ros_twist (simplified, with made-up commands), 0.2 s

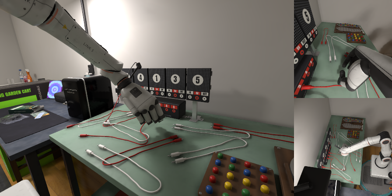R 612 -59 828, 45 -5 -89, -32 -94 -11, 3, tips 24 49 154, 25 85 157, 9 62 105, -14 57 94, -30 56 84. Base. Camera 125 -385 1097, 77 58 -28, 59 -81 -6

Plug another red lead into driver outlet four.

twist: {linear: {x: -0.131, y: -0.155, z: -0.048}, angular: {x: -0.27, y: -0.13, z: -0.77}}
gripper: {position: 0.003}
thumb: {thumb_x: 0.000, thumb_y: 0.000, thumb_z: 0.000}
index: {index_x: 0.000, index_y: 0.000, index_z: 0.000}
middle: {middle_x: 0.000, middle_y: 0.000, middle_z: 0.000}
ring: {ring_x: 0.000, ring_y: 0.000, ring_z: 0.000}
little: {little_x: 0.000, little_y: 0.000, little_z: 0.000}
cmd_vel: {linear: {x: 0.000, y: 0.000}, angular: {z: 0.00}}
